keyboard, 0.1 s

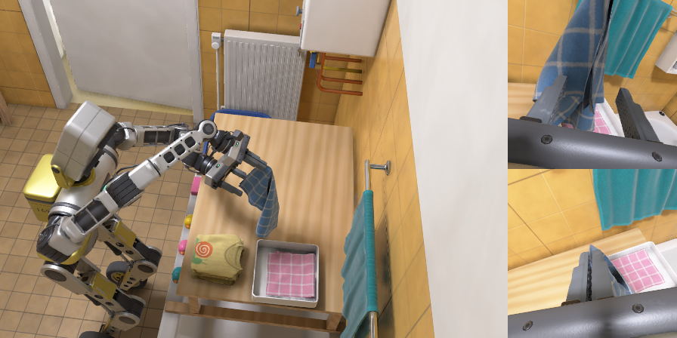R 75 1233 1002, 84 50 -21, -24 1 -97, 2. L 23 1359 1013, 86 10 -49, -49 -9 -87, 60. Base. Camera 2484, 3 78 62, 100 -4 0

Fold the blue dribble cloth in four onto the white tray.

R> x2 L> x40
